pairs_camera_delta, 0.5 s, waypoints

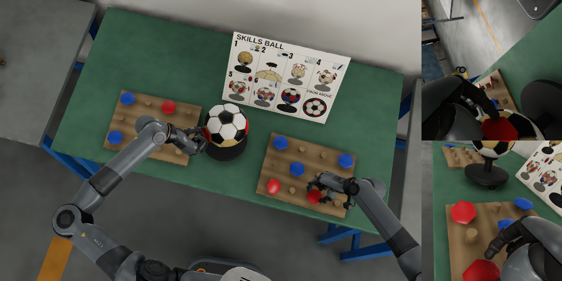R 384 194 1522, -30 56 77, -59 -74 31, 24, tips 17 19 123, 26 74 125, 6 44 75, -13 40 67. L -28 -13 1443, 64 -37 67, -49 -87 -1, 20, tips 16 -22 123, 26 -72 125, 6 -45 64, -14 -43 57. Base. Camera 2334, 0 -33 -95

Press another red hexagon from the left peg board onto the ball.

R: position x=+0 y=+2 z=+5 grip=-4 thumb thumb_x=+0 thumb_y=+2 thumb_z=+0 index index_x=+0 index_y=-4 index_z=-1 middle middle_x=+0 middle_y=+0 middle_z=-1 ring ring_x=+0 ring_y=+0 ring_z=-1 | L: position x=+1 y=-1 z=+0 rotation rx=+0.0 ry=+0.0 rz=+0.1 grip=-15 thumb thumb_x=+1 thumb_y=-7 thumb_z=-1 index index_x=-1 index_y=+6 index_z=-1 middle middle_x=+0 middle_y=+0 middle_z=+0 ring ring_x=+0 ring_y=+0 ring_z=+1 | base forward=+0 left=+0 turn_left=+0.0
